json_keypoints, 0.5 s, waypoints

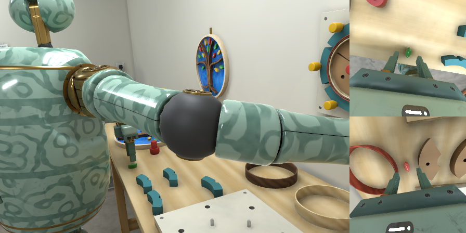R 179 -769 49, 0 0 -100, -93 37 0, 46. L 277 -45 48, 0 0 -100, -49 -87 0, 48. Base. Camera -279 -763 416, 72 64 -26, 65 -76 -8
{"right": {"points": [178.1, -768.9, 168.9, 209.1, -781.4, 49.1, 148.1, -757.0, 48.8]}, "left": {"points": [276.8, -44.5, 167.6, 260.4, -74.6, 47.7, 293.5, -15.6, 47.5]}, "base": [0.0, 0.0, 0.000]}

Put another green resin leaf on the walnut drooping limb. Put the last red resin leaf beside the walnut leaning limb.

{"right": {"points": [177.6, -776.5, 146.9, 202.0, -782.2, 26.9, 153.8, -770.1, 26.8]}, "left": {"points": [276.2, -45.5, 143.8, 264.1, -67.7, 23.9, 288.4, -24.3, 23.7]}, "base": [0.0, -0.2, 0.000]}
